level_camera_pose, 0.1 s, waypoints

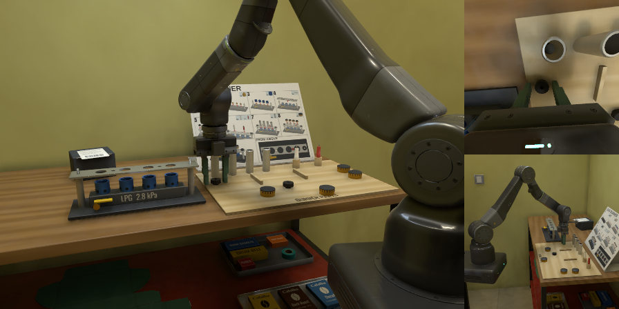R -49 301 934, 0 100 0, 95 0 30, 43. Base. Camera 325, 0 24 97, 100 1 0
R488575483500600500595500530043 B500500500

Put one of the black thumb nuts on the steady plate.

R488575484500600500595500530018
